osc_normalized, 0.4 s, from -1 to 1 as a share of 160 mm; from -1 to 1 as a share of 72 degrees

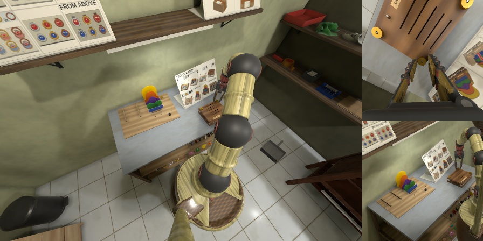R 510 -472 83, 0 0 -100, 79 61 0, 33. Base. Camera 38 152 874, 46 -26 -85, -49 -87 0

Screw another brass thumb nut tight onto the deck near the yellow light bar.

[0.000, 0.000, 0.001, -0.005, 0.003, 0.715, 0.49, 0.000, 0.000, 0.000]
